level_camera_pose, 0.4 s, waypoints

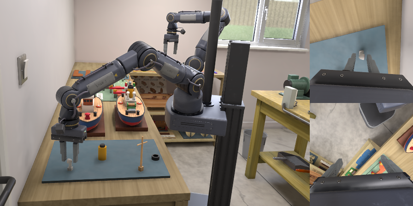R 116 238 2000, 0 100 0, -57 -1 -82, 110. L -270 507 969, 0 100 0, -99 0 14, 31. Base. Camera 563, 2 28 96, 100 -6 0
R529560750500600500443499418110 L432627492500600500401500514031 B500500500

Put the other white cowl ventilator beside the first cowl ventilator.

L432635492500600500401500514031
